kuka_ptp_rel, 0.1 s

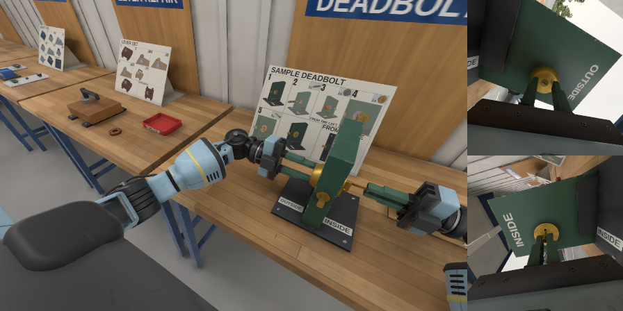R joints 61 6 -2 74 -84 89 21, 579 -80 140, 1 100 0, 0 0 -100, 8. L joints 68 27 -39 76 -50 65 25, 566 63 141, -2 -100 0, 22 0 97, 28. Torso joints 432. Base. Camera 172 44 491, 65 39 -65, 52 -86 0

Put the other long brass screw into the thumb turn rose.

R: PTP_REL {A1 -0.07, A2 -0.05, A3 -0.05, A4 0.05, A5 -0.03, A6 -0.07, A7 -0.02}
R: GRIP(0.0)
L: GRIP(28.3)
